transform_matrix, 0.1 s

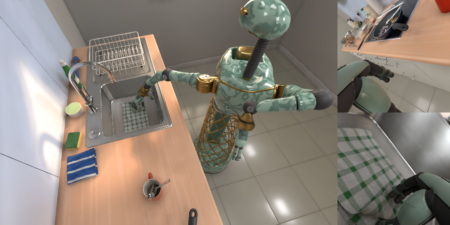R 30 -628 764, -1 0 -100, 58 -81 0, 43, tips 12 12 105, 18 67 106, 3 67 105. L 351 -19 1045, 0 0 -100, -100 0 0, 81, tips 13 10 103, 18 -89 104, 3 -89 105. Camera 691 -212 1771, -54 -16 -83, -22 98 -4
right matrix: 0.813 0.582 -0.006 0.030 0.582 -0.813 -0.002 -0.628 -0.006 -0.002 -1.000 0.764; gripper: 0.043; thumb: 0.012 0.012 0.105; index: 0.018 0.067 0.106; middle: 0.003 0.067 0.105
left matrix: 0.001 -1.000 -0.001 0.351 -1.000 -0.001 0.001 -0.019 -0.001 0.001 -1.000 1.045; gripper: 0.081; thumb: 0.013 0.010 0.103; index: 0.018 -0.089 0.104; middle: 0.003 -0.089 0.105

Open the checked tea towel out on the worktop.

right matrix: 0.815 0.579 -0.009 0.031 0.579 -0.815 0.000 -0.628 -0.007 -0.005 -1.000 0.754; gripper: 0.042; thumb: 0.012 0.011 0.104
left matrix: 0.001 -1.000 -0.002 0.351 -1.000 -0.001 0.002 -0.019 -0.002 0.002 -1.000 1.045
